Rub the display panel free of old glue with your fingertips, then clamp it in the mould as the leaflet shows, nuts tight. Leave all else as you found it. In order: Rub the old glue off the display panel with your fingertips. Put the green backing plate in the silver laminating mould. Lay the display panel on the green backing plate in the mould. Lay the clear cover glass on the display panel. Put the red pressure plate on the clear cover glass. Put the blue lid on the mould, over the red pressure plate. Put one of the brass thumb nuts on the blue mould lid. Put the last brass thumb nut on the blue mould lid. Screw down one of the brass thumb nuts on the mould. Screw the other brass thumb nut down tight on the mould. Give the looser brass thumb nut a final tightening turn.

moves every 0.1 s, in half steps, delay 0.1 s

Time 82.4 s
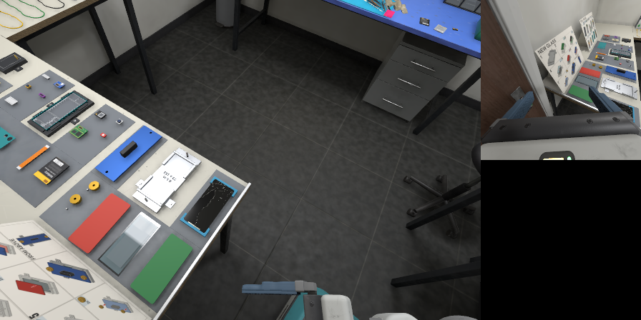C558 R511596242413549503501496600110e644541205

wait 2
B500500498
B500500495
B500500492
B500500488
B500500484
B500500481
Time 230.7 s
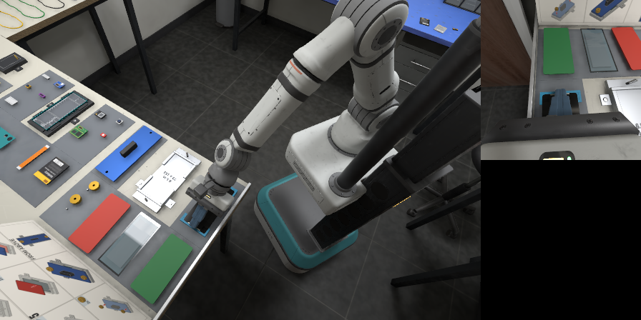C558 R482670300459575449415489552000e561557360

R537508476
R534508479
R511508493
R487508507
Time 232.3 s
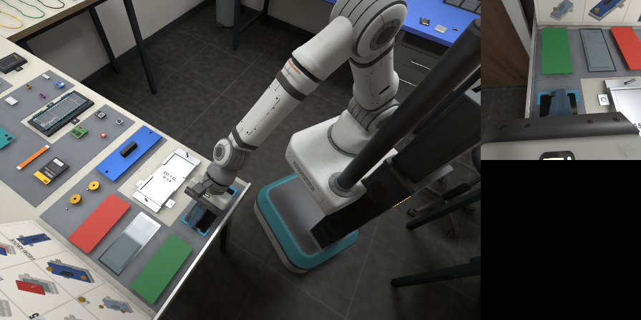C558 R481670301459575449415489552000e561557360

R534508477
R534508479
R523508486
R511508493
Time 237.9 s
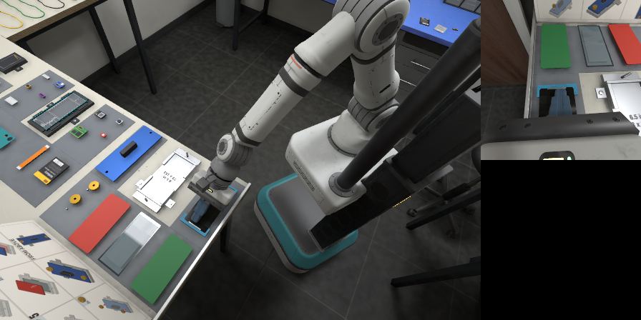C558 R483670304458575449415489552000e562555362

R536508478
R534508477
R524508484
hold
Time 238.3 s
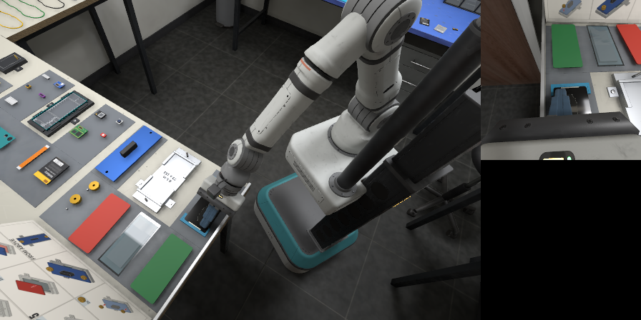C558 R489670300458575449415489552000e565554360

hold
hold
R490506505
R474506515
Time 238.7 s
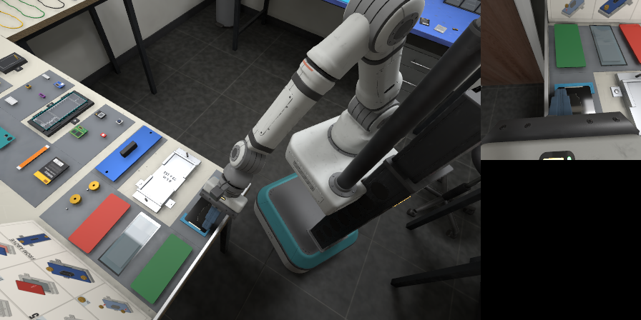C558 R490670300458575449415489552000e565554360

R459506523
R454508527
R454508527
R452508527
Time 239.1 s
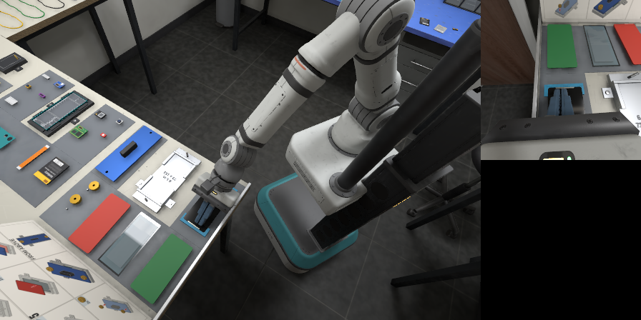C558 R484670303460575448415490551002e562555361

R449508528
R455508523
R478508510
R501508496
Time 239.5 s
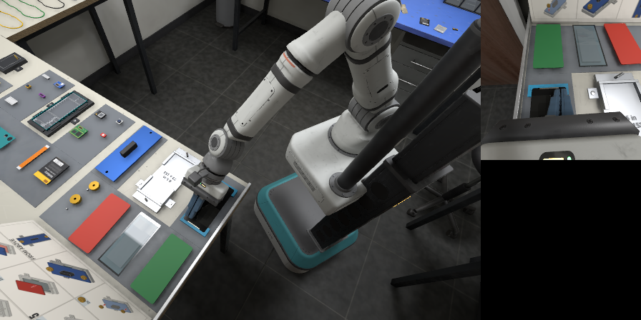C558 R478670308460575447414491551001e558557364

R519506485
R532506479
R538508474
R539508475
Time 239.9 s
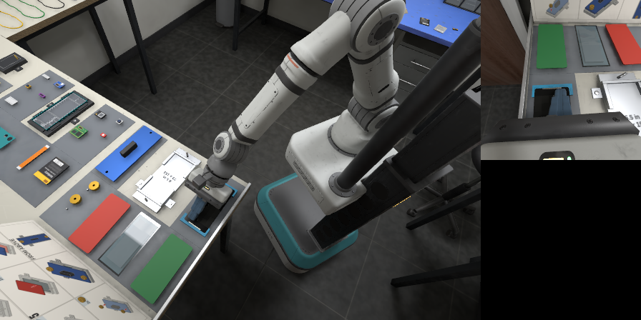C558 R481670305459575449415489552000e560556363

R539508475
R539508475
R542508473
R539508475
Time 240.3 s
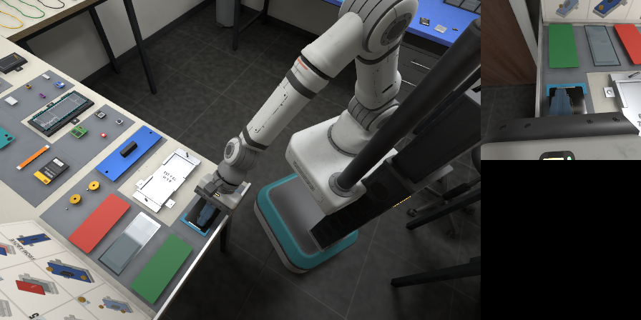C558 R487670301458575449415489552000e563555361

R519508487
R492508504
R474508515
R464508522
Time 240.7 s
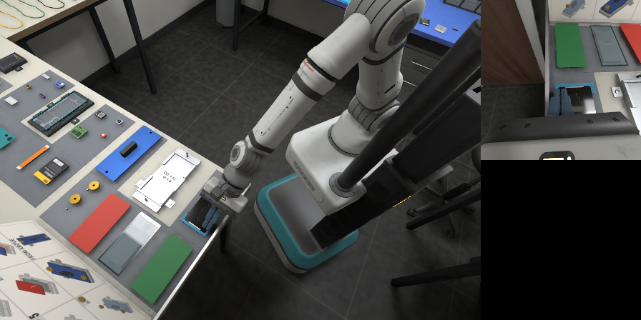C558 R490670300459575448415489552001e565554360

R461508523
R457508524
R454508525
R455508523
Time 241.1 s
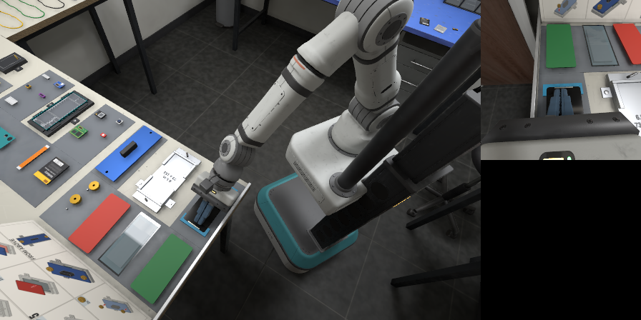C558 R484670304460575447414491551002e562555362

R455508523
R458508520
R481508508
R505508491
